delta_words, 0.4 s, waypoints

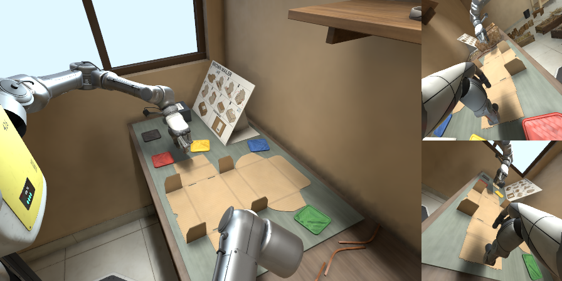R 39 594 372, -4 99 15, -25 -15 96, 27, tips 15 21 122, 17 80 124, 6 47 81, -11 43 72. L -153 595 784, 8 99 -13, -56 16 81, 27, tips 15 -21 123, 17 -80 123, 7 -47 80, -11 -43 72. Base. Camera 690, -3 58 82, 100 6 0

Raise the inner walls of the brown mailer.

R right 43 down 44 near 2 tipnear 2 close 1t500499501i499500499m500501500r500500500 L right 27 down 43 away 34 tipaway 2 tipleft 1 close 1t500499500i499500500m500500500r500500500 B500500500
